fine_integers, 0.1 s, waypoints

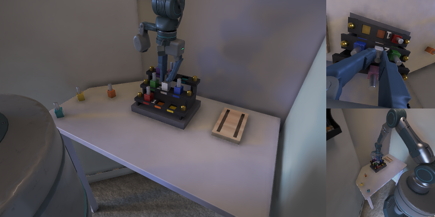R 598 -82 142, 0 5 -100, 10 99 5, 14. Camera 7 -354 475, 73 35 -59, 42 -91 -1
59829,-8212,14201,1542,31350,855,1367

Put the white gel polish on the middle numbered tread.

59833,-8252,13665,1446,31293,839,874
